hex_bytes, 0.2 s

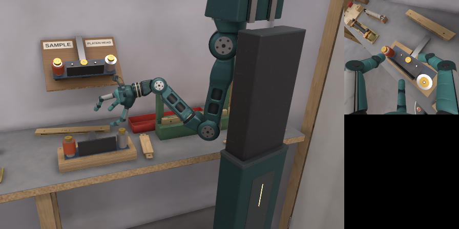R -255 529 1135, -70 71 9, 67 61 42, 83, tips 0 -50 152, 43 25 153, -43 25 152. Base. Camera 745, 1 42 91, 100 -2 0

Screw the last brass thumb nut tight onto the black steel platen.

done
